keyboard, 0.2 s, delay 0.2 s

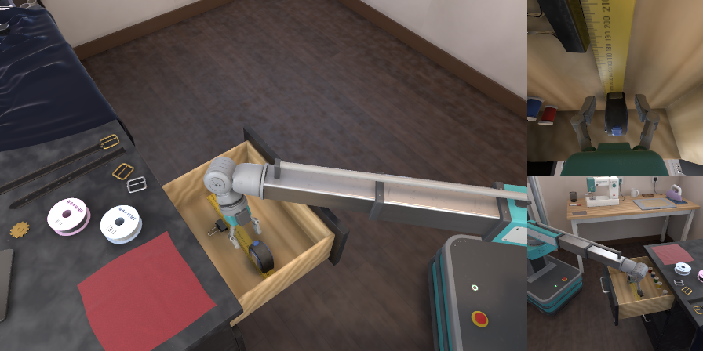R -60 873 438, 27 89 -37, 80 1 59, 54. Camera 905, -2 81 59, 100 2 0

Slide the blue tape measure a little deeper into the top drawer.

> d9 r1 s12 e1
